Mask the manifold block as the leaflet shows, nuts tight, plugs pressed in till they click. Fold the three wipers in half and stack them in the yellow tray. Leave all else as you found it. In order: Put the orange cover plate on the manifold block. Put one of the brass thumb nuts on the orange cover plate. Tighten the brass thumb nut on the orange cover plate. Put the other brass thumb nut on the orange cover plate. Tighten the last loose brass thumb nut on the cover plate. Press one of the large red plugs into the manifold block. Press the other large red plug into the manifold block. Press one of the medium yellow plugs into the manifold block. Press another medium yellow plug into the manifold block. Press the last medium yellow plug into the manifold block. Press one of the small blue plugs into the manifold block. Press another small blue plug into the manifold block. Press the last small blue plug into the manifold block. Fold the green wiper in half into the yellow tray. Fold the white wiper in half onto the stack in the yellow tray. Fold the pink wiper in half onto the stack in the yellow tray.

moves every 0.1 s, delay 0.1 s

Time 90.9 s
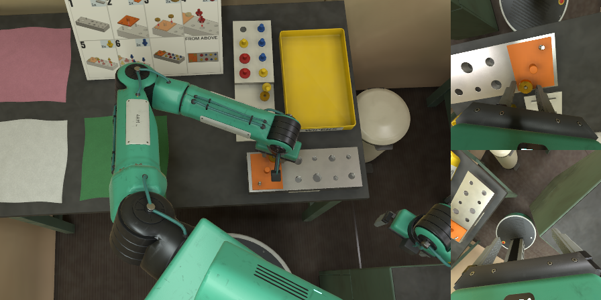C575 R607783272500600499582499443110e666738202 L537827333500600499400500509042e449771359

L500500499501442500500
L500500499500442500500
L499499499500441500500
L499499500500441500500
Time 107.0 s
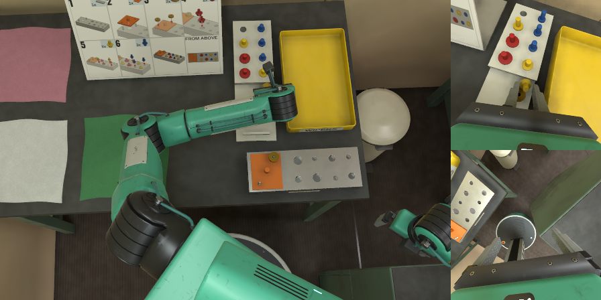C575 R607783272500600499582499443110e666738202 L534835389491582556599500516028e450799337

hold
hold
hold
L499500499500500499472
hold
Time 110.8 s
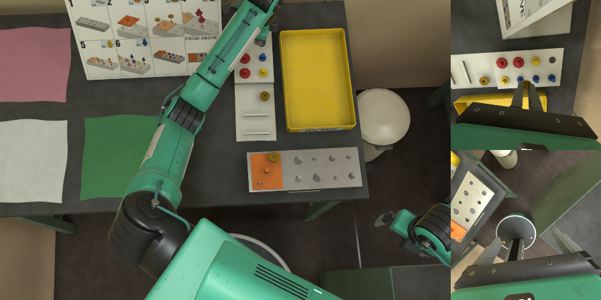C575 R607783272500600499582499443110e666738202 L526817422500600500517500599011e475788348

L487501531501489500500
L487501530501489500500
L487502528501490500500
L487507520501493500500
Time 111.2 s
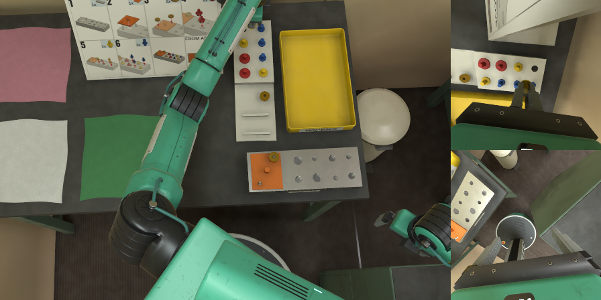C575 R607783272500600499582499443110e666738202 L521818435500600500501500600011e478779354

L488511511501496500500
L490510504
L493507500
L497504499500500500500
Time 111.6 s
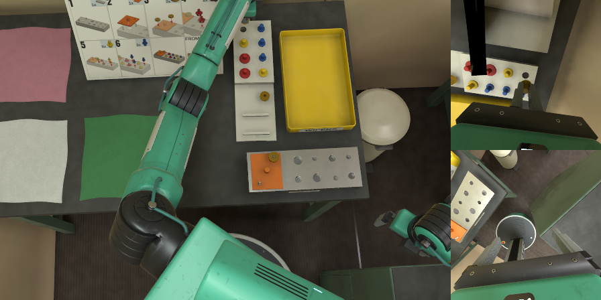C575 R607783272500600499582499443110e666738202 L516822439500600501497499600011e477779354

hold
hold
hold
hold
hold
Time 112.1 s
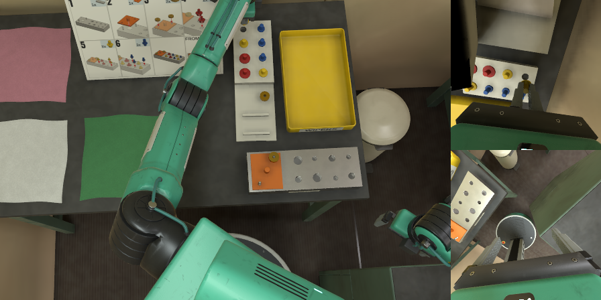C575 R607783272500600499582499443110e666738202 L516823439500600500497500600011e477779354

L499498498
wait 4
L500500499
L500501499
L499502499
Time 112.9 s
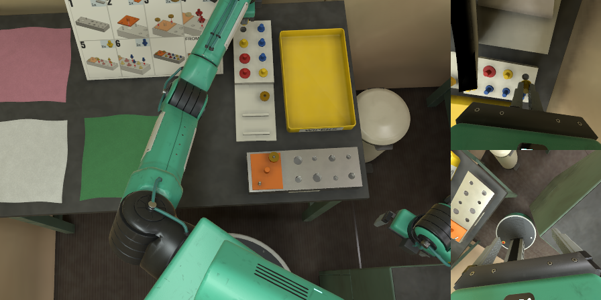C575 R607783272500600499582499443110e666738202 L516823439500600500497500600011e477779354

L499503499
L499504499
L500505498
L499505498
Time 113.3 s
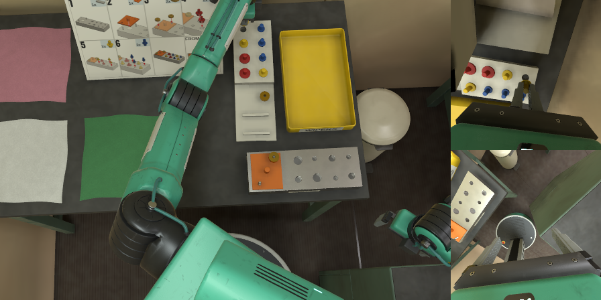C575 R607783272500600499582499443110e666738202 L516825439500600500497500600011e477780354

L499505499
L499505499500500499500
L500504499
L499504499
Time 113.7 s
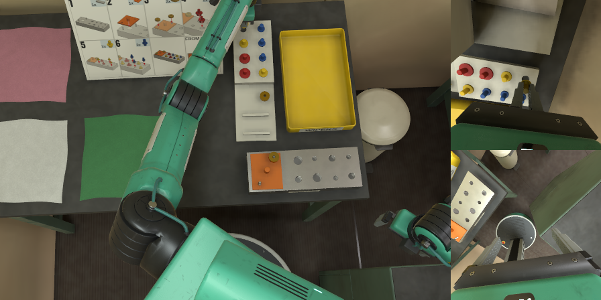C575 R607783272500600499582499443110e666738202 L516828438500600500497500600011e477780353

L499504499
L499505499
L499505499
L499505498e501497504
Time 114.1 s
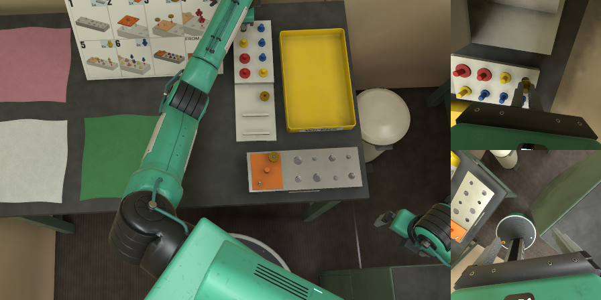C575 R607783272500600499582499443110e666738202 L516830439500600500497500600011e478780353

L500505498
L499504499
L500504499
L500504499
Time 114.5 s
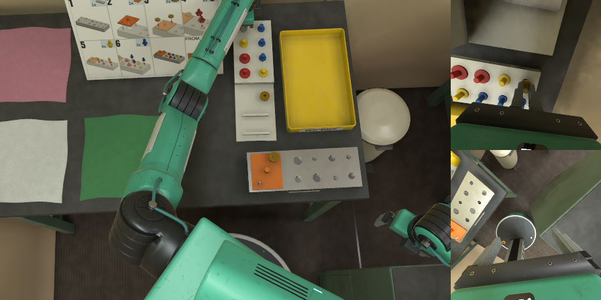C575 R607783272500600499582499443110e666738202 L516833439500600500497500600011e477780353

L500504499
L500504498
L500503499
hold
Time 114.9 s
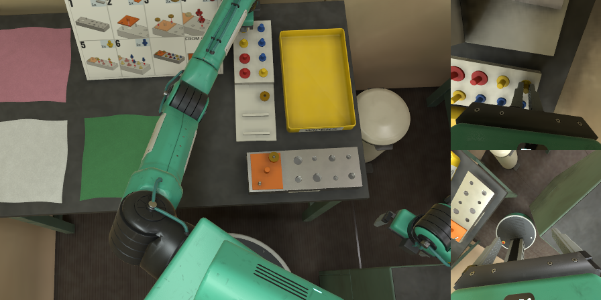C575 R607783272500600499582499443110e666738202 L516835438500600500497500600011e478781353

L499499499
hold
hold
hold
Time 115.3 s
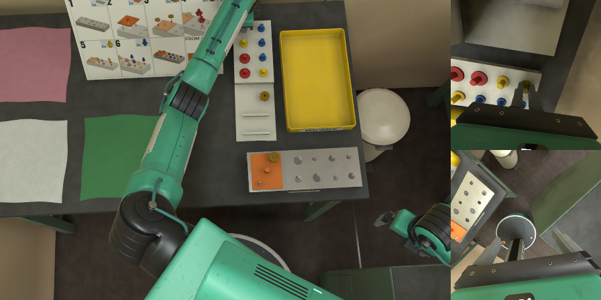C575 R607783272500600499582499443110e666738202 L516835438500600500497500600011e478781353

hold
hold
L500499499500500500517
hold
hold
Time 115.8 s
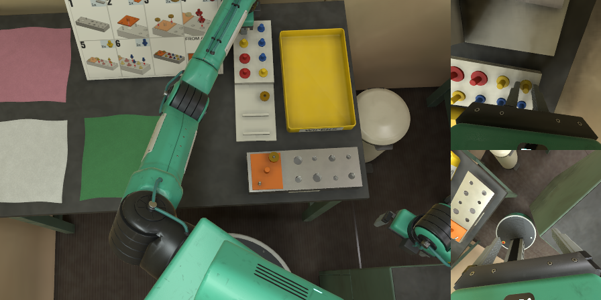C575 R607783272500600499582499443110e666738202 L516835439500600500497500600028e478781353

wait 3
L499496499
L499493499
L499489499
L499486498
